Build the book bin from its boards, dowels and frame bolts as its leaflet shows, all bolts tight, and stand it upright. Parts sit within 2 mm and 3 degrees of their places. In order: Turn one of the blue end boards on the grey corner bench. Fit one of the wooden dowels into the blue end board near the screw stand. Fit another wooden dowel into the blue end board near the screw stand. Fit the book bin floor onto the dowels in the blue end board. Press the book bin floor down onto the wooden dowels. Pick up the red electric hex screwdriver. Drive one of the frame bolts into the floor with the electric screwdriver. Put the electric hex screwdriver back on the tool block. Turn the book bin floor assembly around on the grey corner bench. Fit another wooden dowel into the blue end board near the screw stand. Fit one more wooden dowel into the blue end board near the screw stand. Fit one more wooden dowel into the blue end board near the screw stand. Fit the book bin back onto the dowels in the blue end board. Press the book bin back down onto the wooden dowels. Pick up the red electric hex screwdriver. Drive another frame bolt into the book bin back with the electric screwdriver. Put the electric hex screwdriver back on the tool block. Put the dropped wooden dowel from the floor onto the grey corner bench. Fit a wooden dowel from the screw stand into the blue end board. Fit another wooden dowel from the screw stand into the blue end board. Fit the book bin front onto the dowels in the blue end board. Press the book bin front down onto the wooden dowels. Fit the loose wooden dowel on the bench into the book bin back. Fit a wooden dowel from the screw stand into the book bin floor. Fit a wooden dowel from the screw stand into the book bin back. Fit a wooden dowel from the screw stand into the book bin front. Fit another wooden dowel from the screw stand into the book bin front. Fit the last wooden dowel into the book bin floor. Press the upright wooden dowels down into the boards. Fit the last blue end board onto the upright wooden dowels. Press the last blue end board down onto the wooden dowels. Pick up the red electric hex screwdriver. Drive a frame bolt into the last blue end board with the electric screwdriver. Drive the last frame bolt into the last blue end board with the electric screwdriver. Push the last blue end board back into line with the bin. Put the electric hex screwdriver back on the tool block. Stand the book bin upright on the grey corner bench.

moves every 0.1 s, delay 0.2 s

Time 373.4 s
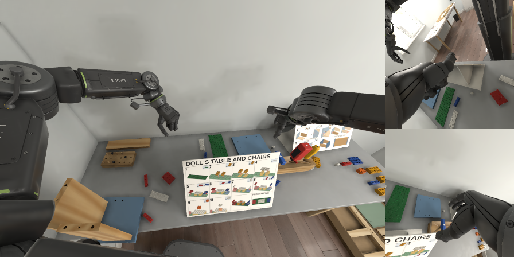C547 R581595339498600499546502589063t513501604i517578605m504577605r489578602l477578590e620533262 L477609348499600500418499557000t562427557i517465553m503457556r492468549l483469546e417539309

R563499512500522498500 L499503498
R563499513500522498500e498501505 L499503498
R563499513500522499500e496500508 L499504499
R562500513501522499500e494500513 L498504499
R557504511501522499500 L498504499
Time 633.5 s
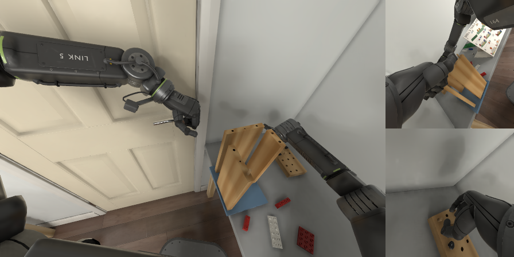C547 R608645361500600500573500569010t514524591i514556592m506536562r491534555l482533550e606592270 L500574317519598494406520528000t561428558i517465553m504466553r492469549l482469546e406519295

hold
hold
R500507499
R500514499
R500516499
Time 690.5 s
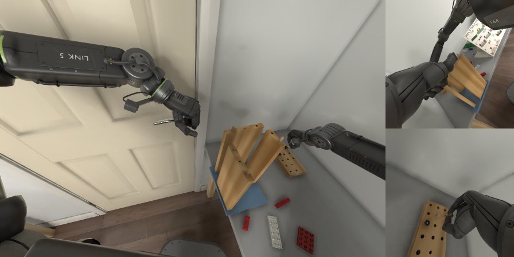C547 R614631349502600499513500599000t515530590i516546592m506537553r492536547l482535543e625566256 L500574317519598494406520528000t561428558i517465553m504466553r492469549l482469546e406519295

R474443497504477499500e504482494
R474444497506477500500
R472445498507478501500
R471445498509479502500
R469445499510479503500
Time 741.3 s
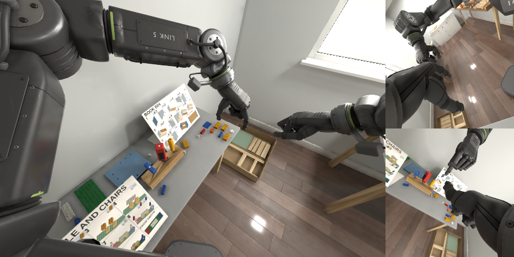C547 R569579312499600504432496573000t562572557i517535553m504550570r492532549l483532546e631551237 L530573325502600500412501548040t513499605i518422605m505471564r492473556l483471551e444514307

hold
L492517510502498493500
L486535521505496487500
L480549528507495483500
L477553528507494481500
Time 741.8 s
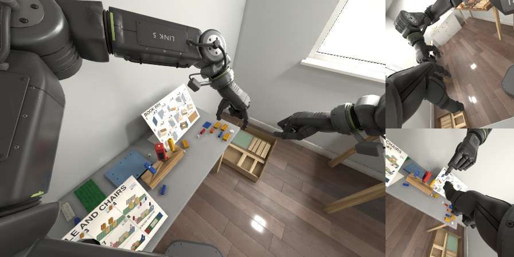C547 R569579312499600504432496573000t562572557i517535553m504550570r492532549l483532546e630551237 L529574326504600501412503548040t513499605i518422605m505471564r492473556l483471551e443516308

L475555524508492481500
L474555519508490482500
L471555512508488483500
L468555507508487484500
L464553501507484486500
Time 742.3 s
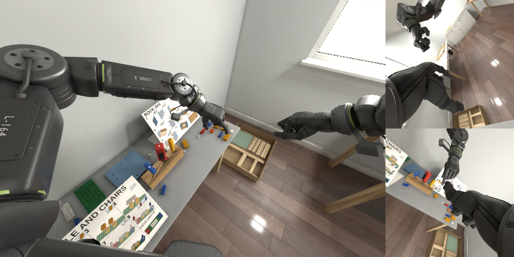C547 R569579312499600504432496573000t562572557i517535553m504550570r492532549l483532546e631551236 L521597338529595513411522540040t513499605i518422605m505471564r492473556l483471551e426536312

L462549497507482487500
L459544492505480490500
L458538488503479492500
L456529486500478495500
L455521485497478496500
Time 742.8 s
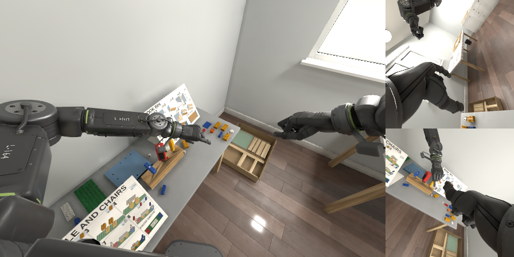C547 R569579312499600504432496573000t562572557i517535553m504550570r492532549l483532546e631551236 L507619340543585531410538521040t513499605i518422605m505471564r492473556l483471551e406560304

L455511486494479497500
L456502488491480496500
L456491494490480495500
L457484499489481495500
L457481507488481495500
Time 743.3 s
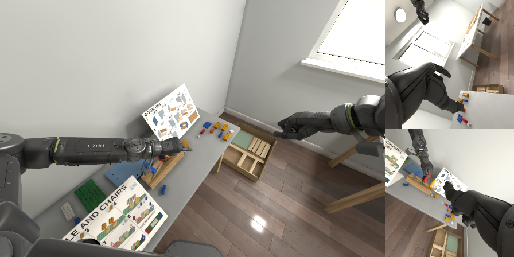C547 R569579312499600504432496573000t562572557i517535553m504550570r492532549l483532546e631551237 L488627334537584540411544490040t513499605i518422605m505471564r492473556l483471551e390567288

L457483512487481496500
L456491516487482498500
L455500517486482500500
L455511515486483503500
L454519512486483506500
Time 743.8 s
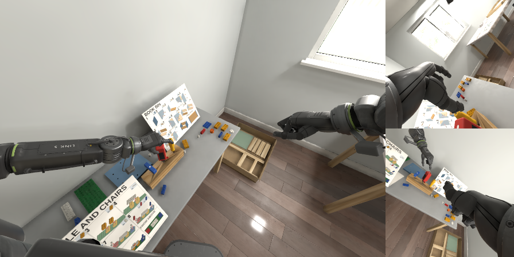C547 R569579312499600504432496573000t562572557i517535553m504550570r492532549l483532546e631551237 L469621337531589534422545457040t513499605i518422605m505471564r492473556l483471551e381559276

L455526507485484508500
L454530504485485509500
L454532501485485511500
L454534497486485512500
L455535493486486512500
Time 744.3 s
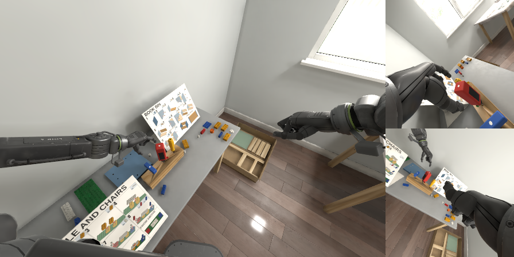C547 R569579312499600504432496573000t562572557i517535553m504550570r492532549l483532546e631551237 L448630342518596520433527430040t513499605i518422605m505471564r492473556l483471551e381551275

L457536492487487511500e499510500
Re501502501 L470542494491491508500e502521504
L485549496495495505500e506532508
L496554498e509539511
L500555499
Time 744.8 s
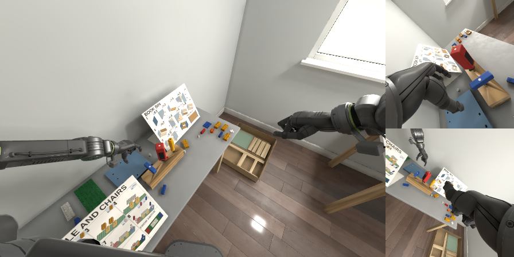C547 R569578312499600504432496573000t562572557i517535553m504550570r492532549l483532546e631551237 L429645340501600503447503415040t513499605i518422605m505471564r492473556l483471551e381553275

L500554499
L500551498
L500545498
L501539498
L501532499
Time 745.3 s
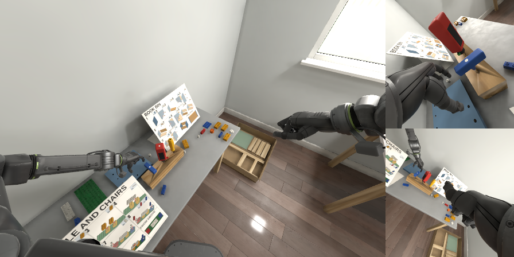C547 R569579312499600504432496573000t562572557i517535553m504550570r492532549l483532546e631551237 L428670339499600500448499414040t513499605i518422605m505471564r492473556l483471551e385571280

L501525499
L501515499
hold
hold
hold
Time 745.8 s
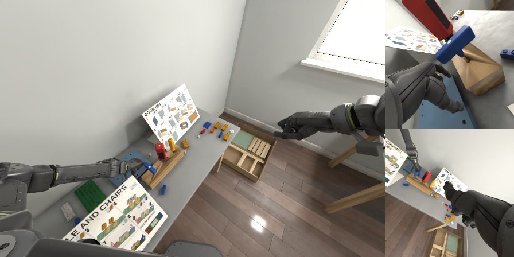C547 R569579312499600504432496573000t562572557i517535553m504550570r492532549l483532546e631551237 L428683339499600501448500414040t513499605i518422605m505471564r492473556l483471551e390582280

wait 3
L501499500
hold
hold
L501499499
hold
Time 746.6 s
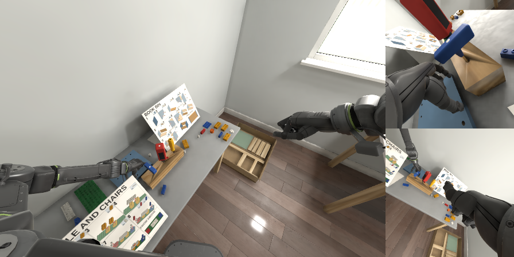C547 R569579312499600504432496573000t562572557i517535553m504550570r492532549l483532546e631551237 L428684339499600501448500414040t513499605i518422605m505471564r492473556l483471551e390583280

hold
L500509499
L499519499
L499527499
L498527499
L496520501501500501500
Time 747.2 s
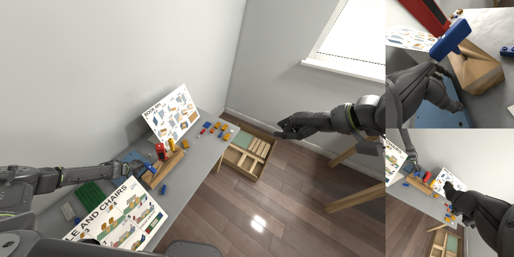C547 R569579312499600504432496573000t562572557i517535553m504550570r492532549l483532546e631551237 L428688339499600501448500414040t513499605i518422605m505471564r492473556l483471551e391585280

L492512503502500502500
L487505507504500506500
L484502509507501509500
L482500511508502512500t498500500
L481500511509502512500t497500499
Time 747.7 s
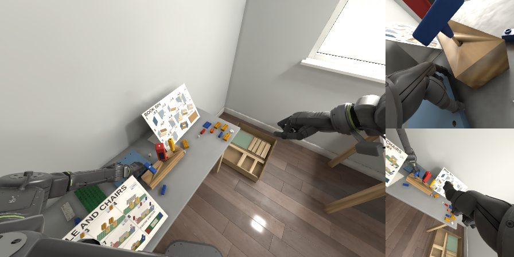C547 R569579312499600504432496573000t562572557i517535553m504550570r492532549l483532546e631551237 L426694341496600503448500415040t514499605i518422605m505471564r492473556l483471551e395592279

L481499511509502512500t497498499
L483500510508501511500t497496499
L486499508507501509500t497496500
L489499507505501506500t498499500
L491499506504500504500t499502500
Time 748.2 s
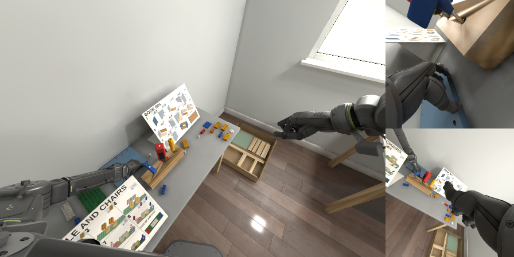C547 R569579312499600504432496573000t562572557i517535553m504550570r492532549l483532546e631551237 L417695347478596516446502416038t512497604i518422605m505471564r492473556l483471551e395596275

L493500505503500503500t500504500
Lt502504500
Lt503504500
Lt504504500i499501500
Lt502503500i498502500
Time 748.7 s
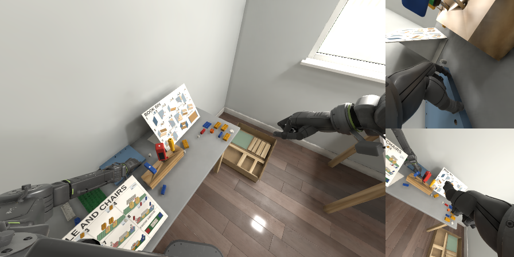C547 R569579312499600504432496573000t562572557i517535553m504550570r492532549l483532546e631551237 L414695349473594520445502417039t514498604i518422605m505471564r492473556l483471551e396599274

Lt498501500i496502500
Lt496498500i495503499
L497499501500501501500
L495498503499502501500i495502499
L495495503500501501500t499498500i496502500
L495491502t496496500i496501501
L495487502501499502500t493494500i496502501
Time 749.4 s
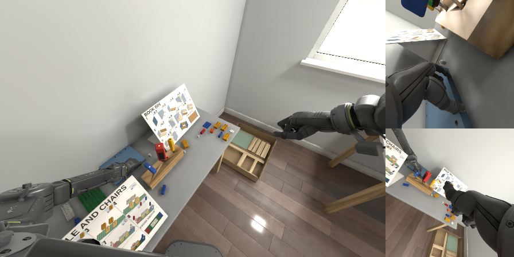C547 R569579312499600504432496573000t562572557i517535553m504550570r492532549l483532546e630551237 L414695349473594521443502418041t515501604i517423605m505471564r492473556l483471551e396598274

L495484502502499502500t491493500i496502501
L494481503502499502500t489493500i496500501
L493478503502499502500t490493499i496499500
L492475505503499503500
L490473506503500504500
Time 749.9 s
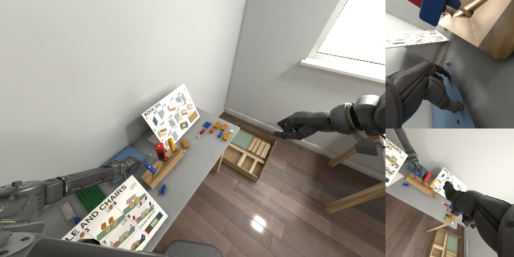C547 R569579313499600504432496573000t562572557i517535553m504550570r492532549l483532546e630551237 L413689350471593522443501418038t515497605i517424607m505471564r492473556l483471551e393594274

L488471507504500505500e488479501
L486470509504500506500
L484470510505499506500
L482471512506499507500
L480473513506500507500
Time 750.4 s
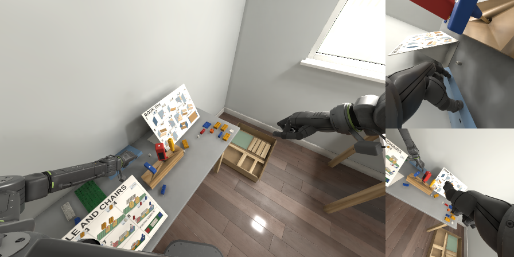C547 R569579313499600504432496573000t562572557i517535553m504550570r492532549l483532546e630551238 L411677351466591525442502418036t514495604i517422606m505471564r492473556l483471551e387586274

L478474514506500507500t499506501i502501499
L477477515505500507500t500510501i505499499
L476479516505500507500t501513500i508498499
L475481516506500507500t495515498i502500500
L474483516506501507500t490509497i498501500
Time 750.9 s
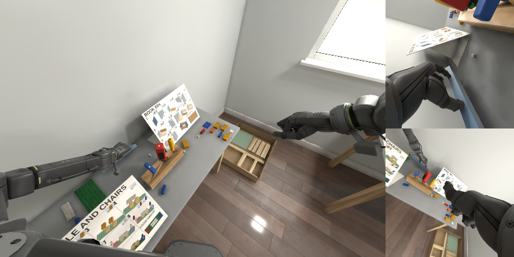C547 R569579313499600504432496573000t562572557i517535553m504550570r492532549l483532546e630551238 L404664357456584533443502418039t517498605i519422605m505471564r492473556l483471551e384580273

L474485516505500507500t491497499i493503501
L474488516504500506500t493495499i492506501
L476491516504499505500t495495500i492509502
L478493515503499504500i496511501
L479494513502499504500i502512501
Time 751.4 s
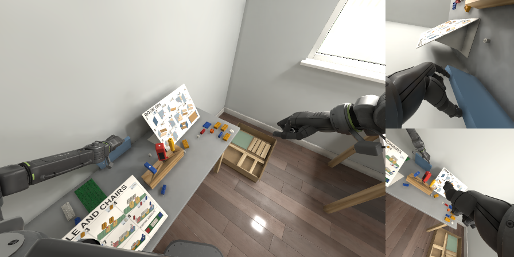C547 R569579313499600504432496573000t562572557i517535553m504550570r492532549l483532546e630551238 L394656364449577539442503419046t506504603i514420605m505471564r492473556l483471551e383577273

L481494512i508508501
L482496511501500503500i508503500
L483497510501500503500i508499499
L483499510501500503500i508496498
L484499510501500502500i509495498
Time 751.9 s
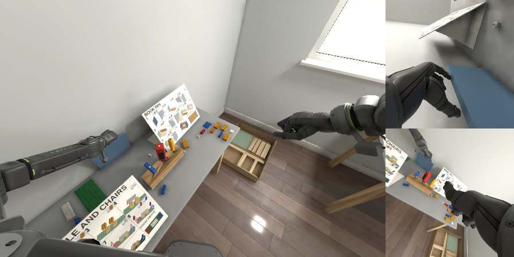C547 R569579312499600504432496573000t562572557i517535553m504550570r492532549l483532546e631551237 L387653370446573542442504419042t503503603i515426606m505471564r492473556l483471551e384577274

L487499509i508494499
L490499507i504495500
L494499504i498500502
L497500502i493504502
Li492507502
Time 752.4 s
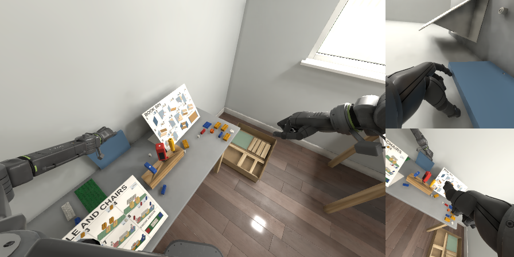C547 R569579313499600504432496573000t562572557i517535553m504550570r492532549l483532546e631551237 L380651375444571543442504419045t503503603i523421604m505471564r492473556l483471551e385577276

Lt505500500i493505501
Lt510501501i499499500
Li502497499
Lt499500500i503497499
L500500498t493498499i502498499
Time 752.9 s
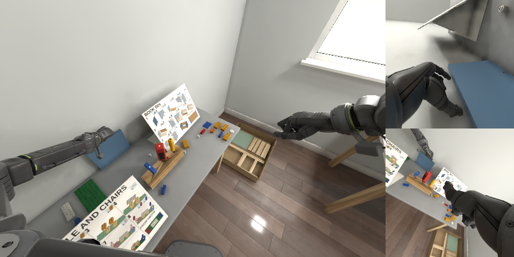C547 R569579312499600504432496573000t562572557i517535553m504550570r492532549l483532546e631551237 L380651375444571543442503419044t510504604i515425606m505471564r492473556l483471551e386577276

Lt491498499
hold
hold
L504492496t501500500
L509484492t508500501
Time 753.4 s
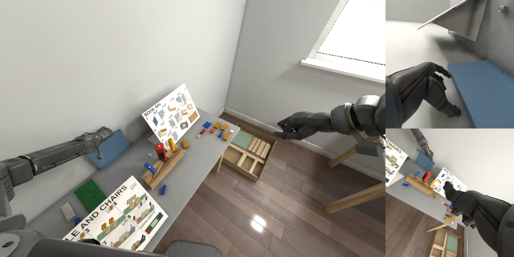C547 R569579312499600504432496573000t562572557i517535553m504550570r492532549l483532546e631551237 L380651374444571543442503419044t504503603i517423605m505471564r492473556l483471551e385577276

L520474484t504499500
L528471477t499498500
L524477480t495498499
hold
L505496496500500500500
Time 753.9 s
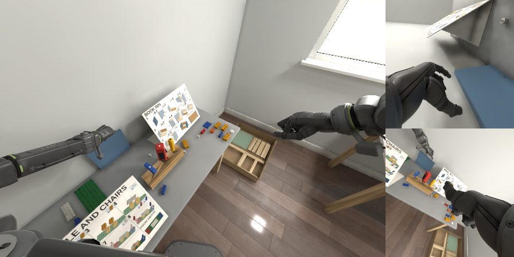C547 R569579312499600504432496573000t562572557i517535553m504550570r492532549l483532546e631551237 L387643369444571543442503419043t507502603i517423605m505471564r492473556l483471551e382572272

Lt499500500
hold
Lt501500500
Lt500501500i500498500m500500504r500500501
Lt504504501i500496501m500494518r500501509l501501503
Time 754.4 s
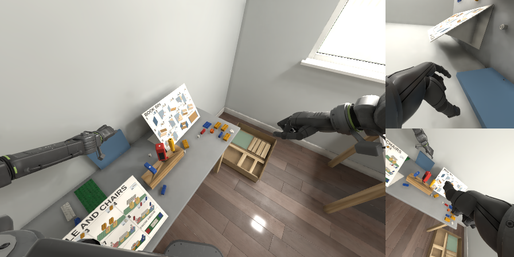C547 R569579312499600504432496573000t562572557i517535553m504550570r492532549l483532546e631551237 L389641367444571543442503418042t504501603i517423605m505471564r492473556l483471551e380570270

Lt504506501i500491500m499473536r498486535l500497523
Lt506508500i500491499m499447536r495455545l496475539
Lt506506500m499447523r497443536l492450534
Lm500469507r499455514l493448516
Lm500487500l497465499
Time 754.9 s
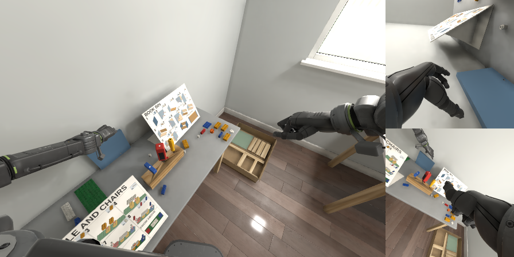C547 R569579312499600504432496573000t562572557i517535553m504550570r492532549l483532546e631551237 L389641368444571543442503418071t509508603i517412605m503437604r489449598l482462583e380570270

Lm500493499r501489498l500485495
L500499499501499500500t500498501i500503501m500502500r500497498l500508502
L499500498504494497500t500492502i500508501m500510500r500505499l500511503
L498501497508489493500t500487501i500512500m500512500r500510499l500511502
L497503495511485491500m500511500r500511500l500509500
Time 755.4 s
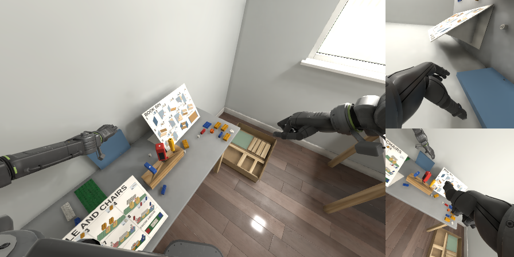C547 R569579312499600504432496573000t562572557i517535553m504550570r492532549l483532546e631551237 L389641368444571543443504418081t512510603i517414605m504415605r490414603l477423591e380570270

L497502495513483490500t500491499m500512499r500511500l500507499
L498502495513483490500t500493499i501506499m500512500r500512500l500509499e502509500
L498502495513483490500t500489500i500511500m500512500r500512500l500510500
L498502495513483490500t500488500i500513500m500512500r500512500l500511500
L498502495513483490500t500489500i500512500m500512500r500512500l500505500
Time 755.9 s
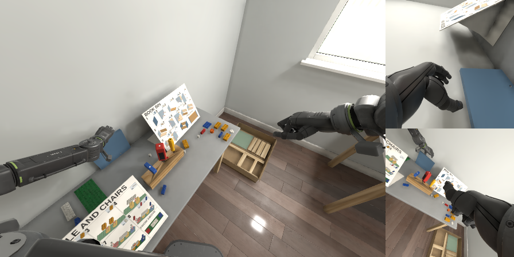C547 R569579312499600504432496573000t562572557i517535553m504550570r492532549l483532546e631550237 L388642366444572541465525410051t513494604i518428605m504434605r490432602l477438592e381573269

L497502495513483490500t500490500i500512500m500512500r500512500l500505500
L497502495512483490500t500490500i500511500m500505500r500506500l500503500
L497502495512483490500t500489500i500510500m500504500r500506500l500503500
L497502496512483490500t500493500i500505500m500502500
L497503495513483490500t500495500i500503500
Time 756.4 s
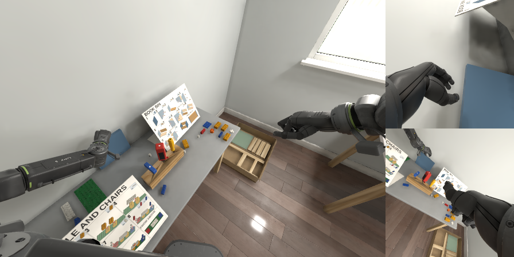C547 R569579312499600504432496573000t562572557i517535553m504550570r492532549l483532546e631551237 L387643364445573541494545411018t513478605i517447605m504449605r490448602l477448592e382577269

L498502495513483490500t500497499i500502499m500502499
L498502495513482490500t501491497i500506498m500503499
L498502495512482490500t500498500i500501500m500501500
L497502495512483490500t500494498i500502499m500501499
L497502495512483491500t501491497i500504499m500502499
